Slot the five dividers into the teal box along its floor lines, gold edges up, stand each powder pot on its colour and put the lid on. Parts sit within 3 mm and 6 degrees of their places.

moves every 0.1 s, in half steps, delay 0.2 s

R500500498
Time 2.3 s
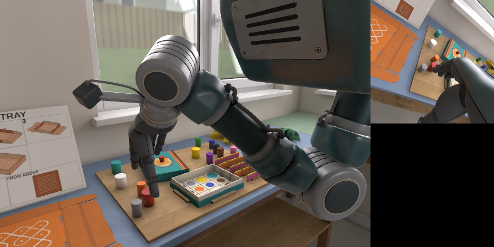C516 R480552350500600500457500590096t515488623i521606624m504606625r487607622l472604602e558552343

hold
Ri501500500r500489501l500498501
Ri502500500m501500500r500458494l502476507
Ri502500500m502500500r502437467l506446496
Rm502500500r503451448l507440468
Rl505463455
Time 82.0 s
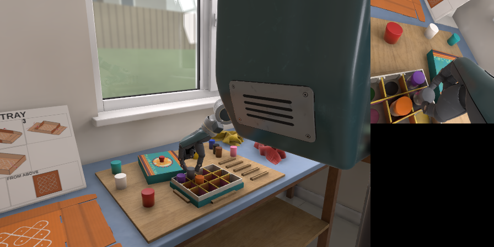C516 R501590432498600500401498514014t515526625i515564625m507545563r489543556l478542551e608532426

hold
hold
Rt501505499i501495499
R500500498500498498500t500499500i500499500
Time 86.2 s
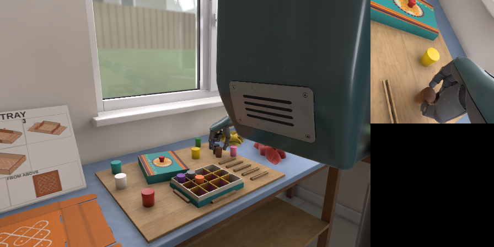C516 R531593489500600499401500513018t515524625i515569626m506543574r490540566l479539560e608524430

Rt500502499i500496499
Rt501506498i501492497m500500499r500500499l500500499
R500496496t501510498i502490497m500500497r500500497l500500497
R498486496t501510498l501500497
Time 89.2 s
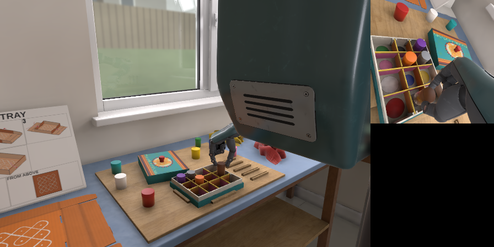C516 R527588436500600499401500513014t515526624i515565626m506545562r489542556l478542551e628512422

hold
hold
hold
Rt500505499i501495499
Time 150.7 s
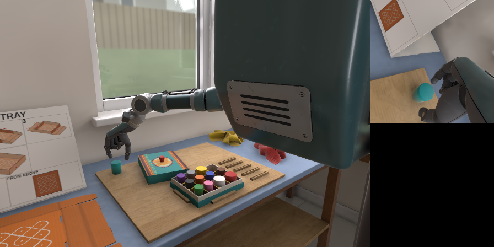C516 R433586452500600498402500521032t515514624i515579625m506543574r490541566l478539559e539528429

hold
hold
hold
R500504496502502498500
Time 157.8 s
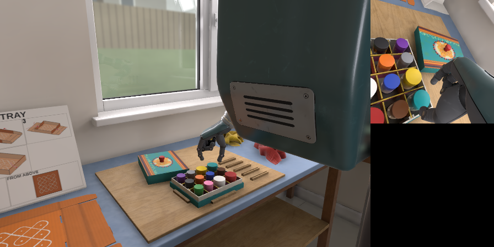C516 R519585446499600498402500519030t515516624i515578625m507544570r490540561l479539556e620514427

R398500529500576500500r500500502
R396498531502578500500l500500502
R398500529500578498500
R400500530500574498500
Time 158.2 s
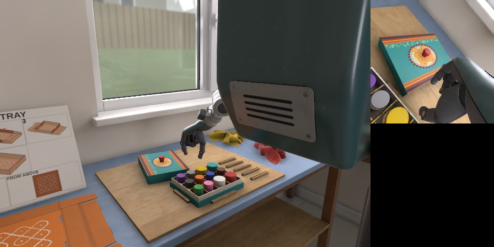C516 R501584452499600498421500561030t515516624i515578625m507544574r490540565l478539559e604526431

R407500526502570498500l501500500
R430500517502552498500
R455500509502534498500
R479500504500518498500
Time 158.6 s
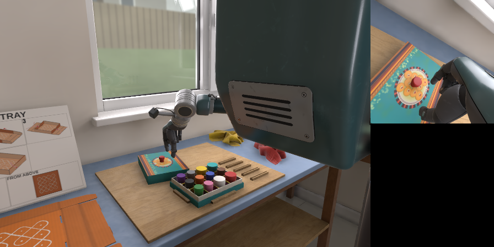C516 R480584458498600499463500593030t515516624i515578625m507544574r490541566l478539560e574539430

hold
hold
hold
hold
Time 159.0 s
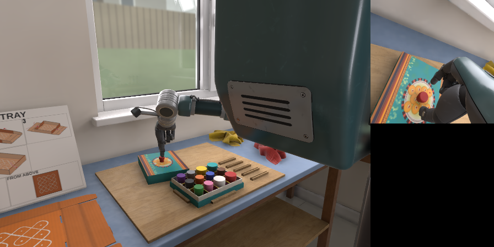C516 R474584460499600499479500598030t515516624i515578625m507544574r490541566l479539560e564540429

R500504496502500500500e502496504
R500510496504500498500
R500522496
R500532496
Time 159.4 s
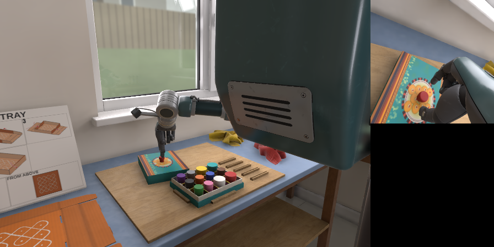C516 R474584460499600500479500598030t515516624i515578625m507544574r490541566l479539560e564540429

R500526498
R500514498502500500500
hold
hold
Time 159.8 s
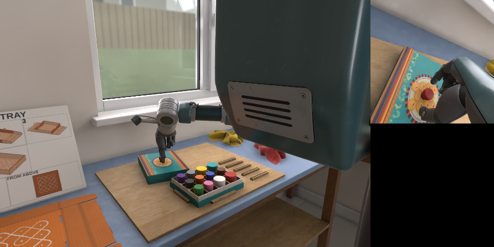C516 R474590460500600501479499598030t515516624i515578625m507544574r490541566l479539560e564541428

hold
Rt500505500i500495500
hold
Rt500505500i500495500
R500500498t500504500i500495500
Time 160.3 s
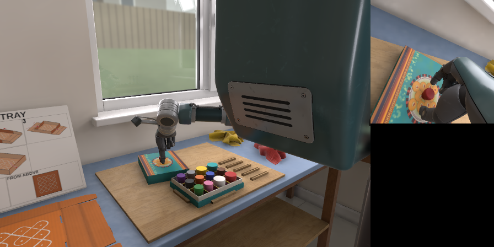C516 R474590459500600502479498598026t515518624i515575625m507544574r490541566l479539560e564542428

Rt500504500i500495500
Rt500504500i500495500
Rt500504500i500495500
Rt500504500i500495500
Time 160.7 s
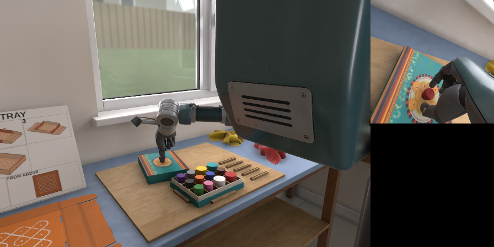C516 R474590460500600502479498598018t515523624i515569625m507544574r490541566l479539560e564542428

Rt500504500i500495500
Rt500505500i500495500
Rt500505500i500497500
Rt500501500
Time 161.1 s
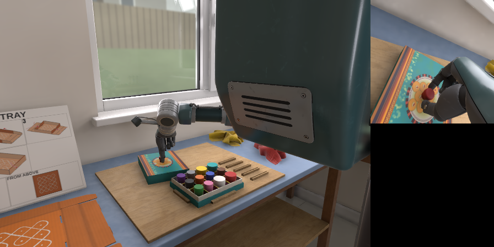C516 R474590460500600502479498598012t515527625i515564626m507544574r490541566l479539560e564542428

Rt500505498i501494498m500500499l500500499
Rt501509497i502489497m500500497r500500497l500500497
Rt501511496i502488496l501500497
Rt501511497m500500497r500500497
R498492498t501512497m500500497r500500497l501501497
R498482496m500500497
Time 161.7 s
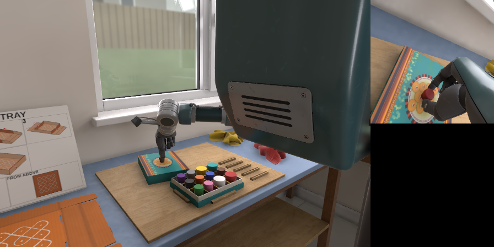C516 R474590460500600502479498598008t515529624i516561625m507544571r490541563l479539557e564542428

R505458492500492500500m500500497r500500497l500500498
R516432486500480500500m500500497r500500497l500500498
R529426475500462500500
R542446460500442500500m500500497r500501498l500501498e588464521
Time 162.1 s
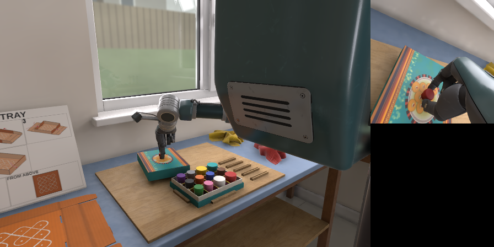C516 R475585459500600502475498597008t515530624i516561625m507544568r490540560l479540554e565541429

R553470451500430500500e607462515
R558488450500426500500e610460508
R558498448500424500500m500501498r499501499l500501499
R556500450500422500500
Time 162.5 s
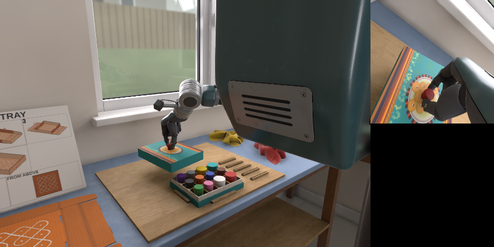C516 R485575451499600502437498578008t515530624i516561625m507544564r490541557l479540552e582534433

R556500450500422500500
R556500450500424502500r500501499
R556498450500424502500
R558498450500424500500
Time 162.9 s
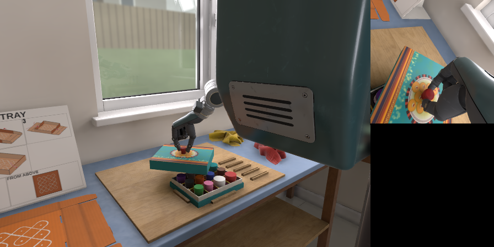C516 R497575441499600501406499533008t515530624i516561625m507545563r490542557l478541551e602525433

R555500454500424500500
R551502453500428500500
R542506462500442500500
R529516473498460500500
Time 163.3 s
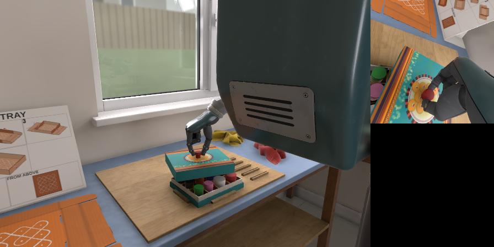C516 R509575431498600501402498479008t515530624i516561625m507545563r490543556l478541551e613516431

R516524486498478498500
R505524492
R500518496
R500508498500500500500
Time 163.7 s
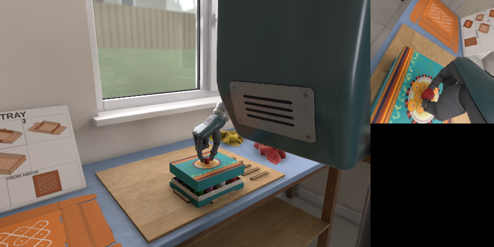C516 R515579427498600500411498455008t515530624i516561625m507545563r490543556l478541551e615515430

hold
R498498498
hold
hold
R498498498
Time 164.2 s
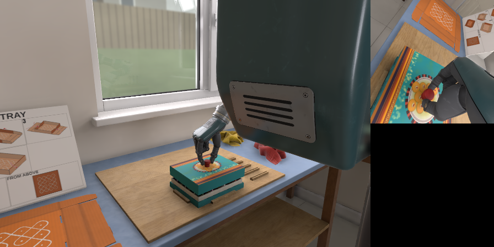C516 R515581427499600499411498454008t515530624i516561625m507545563r490543556l478541551e615516430

R496498498498500498500
R492498497496498496500
R488500499497498494500
R490502499499500494500
R494506497
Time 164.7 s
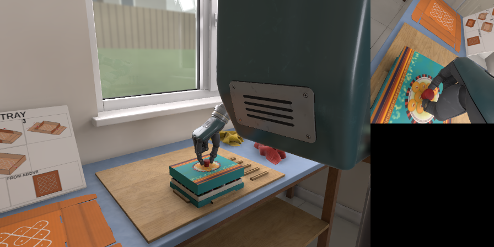C516 R514580427500600498411499454008t515530624i516561625m507545563r490543556l478541551e614516431

R498508496500500498500
R500508496
R500504498
hold
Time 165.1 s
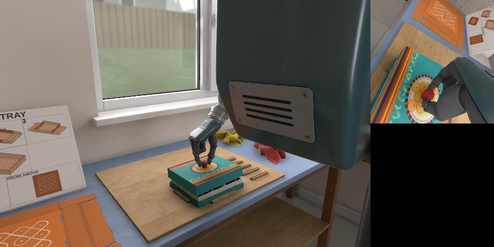C516 R513582427503600497411501454008t515530624i516561625m507545563r490543556l478541551e611518432

hold
hold
R502500496
R506500497498500498500
R506500497
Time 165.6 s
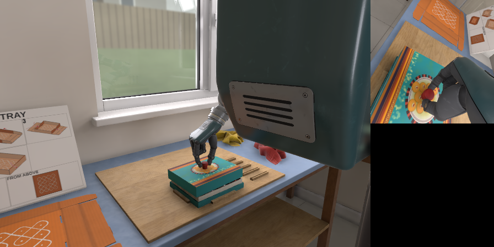C516 R513582427503600497411502454008t515530624i516561625m507545563r490543556l478541551e611518432

R506502499
R504504498
R502506498
R500508496
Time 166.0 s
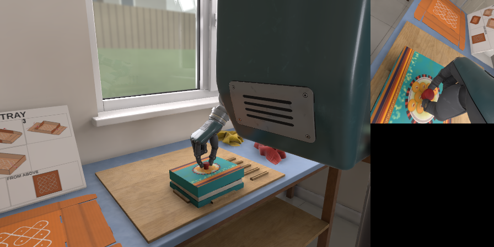C516 R514583427504600496411502454008t515530624i516561625m507545563r490543556l478541551e612518431

R500510496502500502500
R500510496502500504500
R500508496502500504500
R500508498502500504500
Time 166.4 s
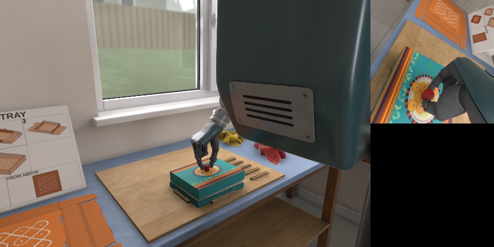C516 R515585427503600497411502454008t515530624i516561625m507545563r490543556l478541551e612518431

R500506498502500504500
hold
hold
Rt501509498i501492498
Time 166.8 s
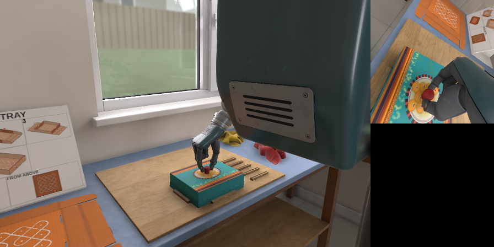C516 R515586427500600497411499454008t515530624i516561625m507545563r490543556l478541551e613519430

Rt500503499i500497499
Rt500499500i500501500
Rt500499500i500501500
Rt500498500i500502500
Rt500498500i500502500
R498492496t500494500i500506500m500500502r500499501l500499501
R498480496t500490500i500512500r500497503l501498503
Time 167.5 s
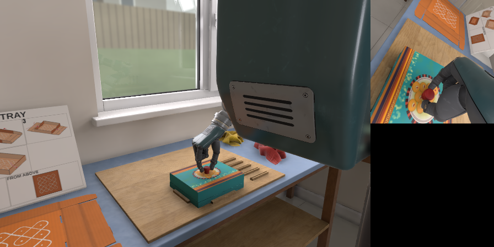C516 R515587427500600497411499454012t515527624i515564625m507545563r490543556l478541551e613519430

R500452498t500485500i500516500m500498507r500498506l501498505e508474505
R506426503t500487500i500514500m499498508
R525412515i500509500m499499507r500500503
R543416527m500501504r500500502l500500502
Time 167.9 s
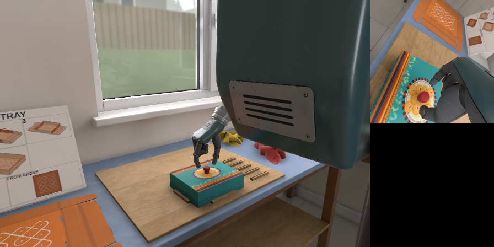C516 R515580427500600498411499454031t515515624i515578626m507543568r490540561l479539555e614516431

R555440536m500501502r500500502
R551466536m500500502r500500502l500500502
R532486523m500500501r500500502
R513496507r500500502l500500502
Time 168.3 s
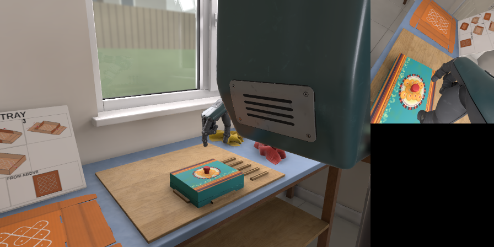C516 R524565433500600498411499454040t515509624i515584626m506544573r490540564l479539557e621507429

R502500500
hold
hold
hold
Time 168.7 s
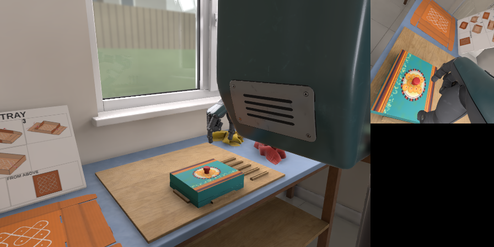C516 R527564436500600497411499454040t515509624i515584626m506544574r490540566l478539559e624505427

hold
hold
hold
hold
